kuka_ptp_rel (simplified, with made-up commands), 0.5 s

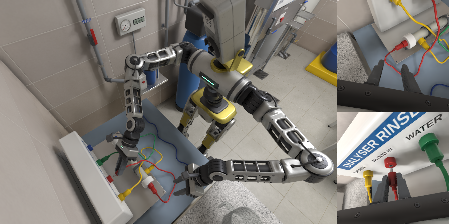R joints 97 13 -111 75 -126 37 100, 651 23 167, 72 32 -62, 0 -89 -46, 19. L joints 112 65 -122 114 -103 39 11, 507 232 156, 54 -31 -78, -66 -73 -17, 40. Torso joints 453. Base. Camera 653 303 911, -40 -42 -82, -76 65 4

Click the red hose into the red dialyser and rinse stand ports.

R: PTP_REL {A1 -2.01, A2 -4.00, A3 0.43, A4 -11.62, A5 8.62, A6 -3.73, A7 -10.86}
R: GRIP(0.0)
L: PTP_REL {A1 -0.36, A2 -0.49, A3 -0.04, A4 -0.91, A5 0.65, A6 -0.36, A7 -0.64}
SET_base({forward -0.4, left -0.2, turn_left -0.06})
